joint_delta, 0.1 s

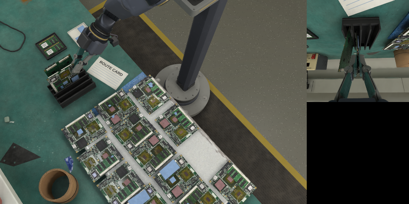R joints -27 62 -40 134 -21 -60 41, 543 -58 99, 72 -2 -69, 2 100 -1, 4. Camera 663 422 925, -27 -26 -93, -77 64 4

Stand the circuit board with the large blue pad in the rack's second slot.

R502510505496508495498496
